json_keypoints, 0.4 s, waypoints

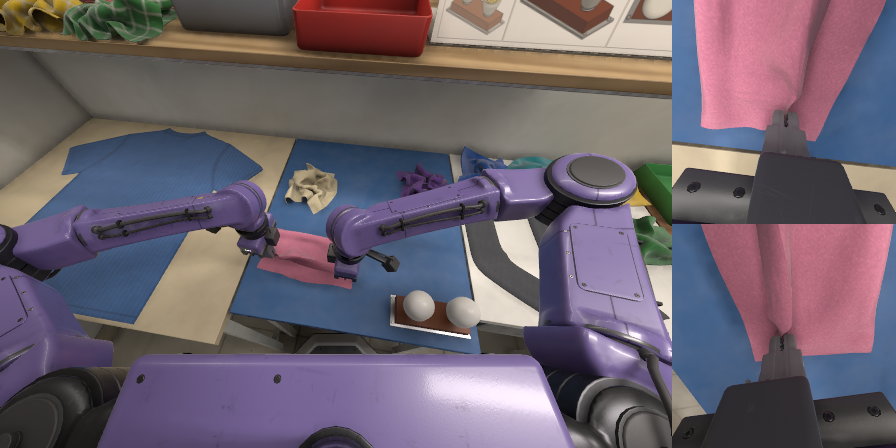R 324 -28 19, 0 0 -100, 98 -19 0, 2. L 380 181 19, 0 0 -100, -98 19 0, 2. Base. Head 0 57. Camera 120 0 565, 54 0 -84, 0 -100 0
{"right": {"points": [324.0, -28.3, 138.7, 313.5, -26.0, 18.7, 335.2, -30.3, 18.7]}, "left": {"points": [379.7, 180.5, 139.3, 368.7, 182.7, 19.3, 390.5, 178.5, 19.3]}, "base": [0.0, 0.0, 0.000], "head": [0.000, 1.001]}

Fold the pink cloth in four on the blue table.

{"right": {"points": [321.1, -26.6, 138.6, 299.8, -22.7, 18.6, 341.8, -31.3, 18.6]}, "left": {"points": [376.4, 181.6, 139.1, 355.0, 185.8, 19.2, 397.3, 177.6, 19.1]}, "base": [0.3, 0.0, 0.001], "head": [0.002, 1.002]}
